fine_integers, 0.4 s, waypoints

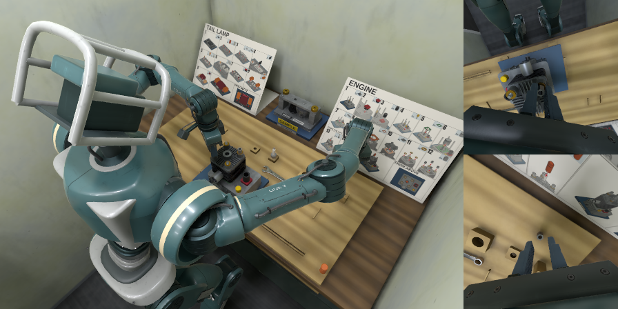R 615 -337 70, 0 0 -100, 70 -72 1, 27. L 313 10 206, 0 -1 -100, 48 88 0, 13. Base. Camera -92 -494 947, 45 46 -77, 66 -75 -7
61516,-33654,7042,29081,11762,52,2725,31320,1047,20574,7769,30418,-76,1328,0,0,0

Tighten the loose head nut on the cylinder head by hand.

61554,-33669,7062,29081,11757,46,2725,31526,1083,20470,20726,23528,2,0,15,-18,-2
